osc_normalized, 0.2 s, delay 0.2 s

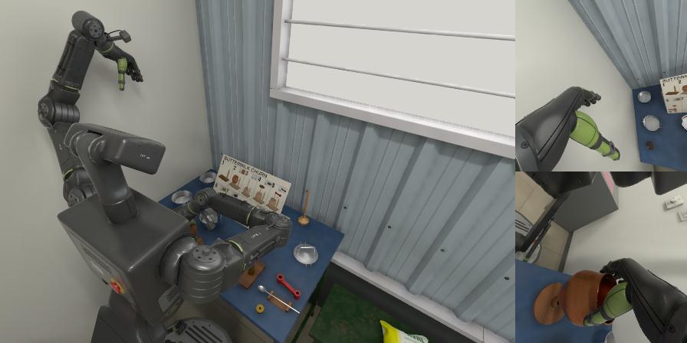R 270 151 162, 21 37 -90, -87 49 -1, 88, tips 16 -6 125, 22 96 125, 4 98 125, -13 97 122, -27 90 109. L 393 433 684, 0 0 -100, -92 -39 0, 96, tips 15 12 123, 21 -106 124, 4 -106 125, -13 -107 122, -28 -104 102. Base. Camera -165 -481 961, 70 42 -58, 53 -85 2

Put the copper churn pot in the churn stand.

[0.086, -0.275, 0.022, 0.002, -0.003, 0.139, -0.52, 0.000, 0.000, 0.000, 0.000, 0.000, 0.000, 0.000, 0.000, 0.000, 0.000, 0.000, 0.000, 0.000, 0.000, 0.000, 0.000, 0.000, 0.000, 0.000, 0.000, 0.000, -1.00, 0.000, 0.000, 0.000, 0.000, 0.000, 0.000, 0.000, 0.000, 0.000, 0.000, 0.000, 0.000, 0.000, 0.000, 0.000, 0.000, 0.000, 0.000]
